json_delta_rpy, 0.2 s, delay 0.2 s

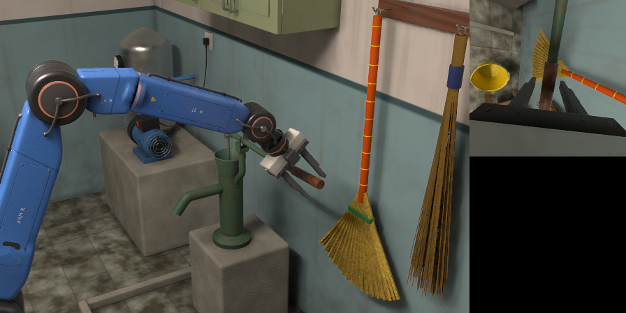R 1057 -423 780, 58 -26 -77, 75 -19 63, 63. Camera -107 -1263 1501, 65 64 -41, 69 -72 -2

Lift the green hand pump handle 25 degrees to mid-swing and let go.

{"arm": {"position": {"x": -3.0, "y": 2.3, "z": 4.4}, "rotation": {"roll": -0.1, "pitch": -0.4, "yaw": 0.2}, "grip": 0.54}}
